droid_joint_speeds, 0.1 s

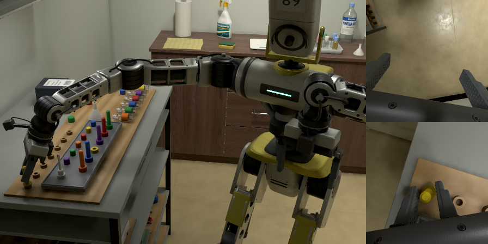R joints 92 51 -102 46 -96 62 32, 612 -532 923, 35 -24 -90, -55 -84 0, 27. L joints 110 50 -86 116 110 -101 69, 362 179 1061, 0 0 -100, 0 100 0, 110. Torso joints 381. Base. Camera 1214 410 1607, -74 -50 -45, -56 83 1

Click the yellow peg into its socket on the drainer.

[0.01, 0.01, 0.00, 0.01, 0.00, 0.01, 0.00, 1.00, 0.00, 0.00, 0.00, 0.00, 0.00, 0.00, 0.00, 0.00, 0.000, 0.000, 0.000, 0.00]
